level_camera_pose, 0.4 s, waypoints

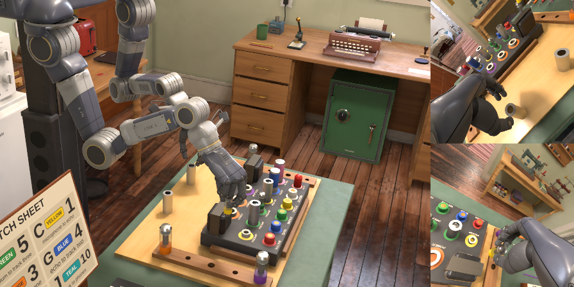R 76 731 1111, -1 100 0, 83 1 -56, 13, tips 15 31 124, 24 59 126, 6 60 125, -10 40 58, -21 41 53. L -24 809 1449, 0 100 0, -80 0 59, 41, tips 15 -19 124, 24 -75 125, 6 -75 125, -10 -40 66, -21 -39 59. Base. Camera 1754, 3 46 89, 100 -6 0
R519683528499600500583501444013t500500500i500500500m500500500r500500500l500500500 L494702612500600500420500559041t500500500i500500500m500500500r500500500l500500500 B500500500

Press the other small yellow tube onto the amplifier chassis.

R532694533500600500587500451000t502515495i498492497m500494498r500501498l500501499 B499500500
